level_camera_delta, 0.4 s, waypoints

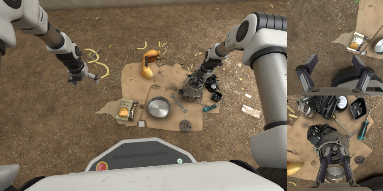R 334 748 515, 0 100 0, 46 0 -89, 23. L -288 629 422, 0 100 0, 100 0 8, 96. Camera 900, 0 87 49, 100 0 0

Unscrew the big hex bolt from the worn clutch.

R499500506499594500506 L500500500500500500500
